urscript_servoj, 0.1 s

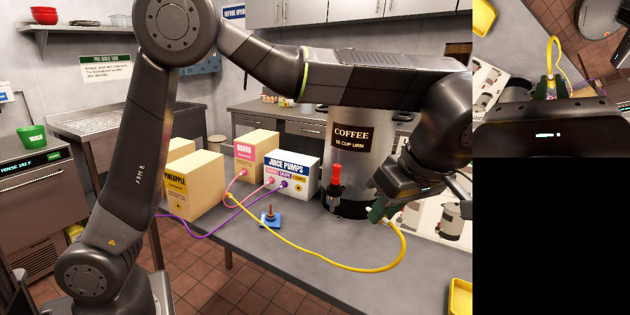R joints 21 34 63 23 92 -109, 553 -164 1109, 2 41 -91, -100 5 0, 17. Torso joints 461. Camera 182 -461 1396, 29 88 -38, 94 -33 -4
servoj([0.3706, 0.5856, 1.0924, 0.3976, 1.6007, -1.9108])
rq_move(216)
set_torso([0.461])

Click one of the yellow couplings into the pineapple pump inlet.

servoj([0.4082, 0.6511, 1.0375, 0.3868, 1.6193, -1.9811])
rq_move(254)
